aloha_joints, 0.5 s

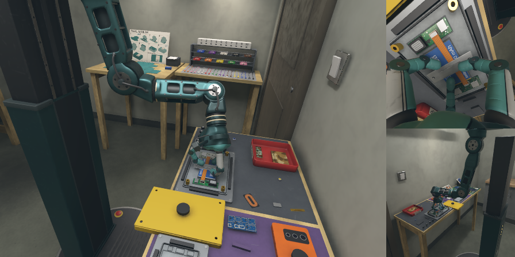R joints -11 5 85 -38 -81 -107, 421 -6 861, -7 -2 -100, -49 87 2, 37, tips 0 -29 136, 21 12 134, -23 13 136. Torso joints 829. Base. Camera 456 -562 1305, -15 87 -48, 98 20 6
[-0.187, 0.094, 1.479, -0.671, -1.422, -1.876, 0.25, 0.000, -0.029, 0.136, 0.021, 0.012, 0.134, -0.023, 0.013, 0.136, 0.829, 0.000, 0.000, 0.000]

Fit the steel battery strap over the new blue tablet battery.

[-0.187, 0.092, 1.499, -0.670, -1.437, -1.888, 0.34, 0.000, -0.031, 0.136, 0.029, 0.016, 0.137, -0.031, 0.017, 0.137, 0.828, 0.000, 0.000, 0.000]
